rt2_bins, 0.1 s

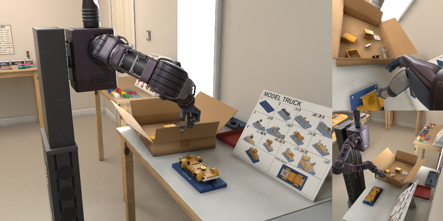R 349 -181 151, -7 1 -100, 78 62 -4, 56, tips 13 5 105, 20 73 105, 5 73 105, -8 34 55, -18 33 50. Base. Camera -217 -1262 575, 39 88 -28, 91 -41 -1

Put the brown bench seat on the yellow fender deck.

0 129 132 130 129 130 149 79 128 128 128 128 128 128 128 128 128 128 128 128 128 128 128 128 128 128
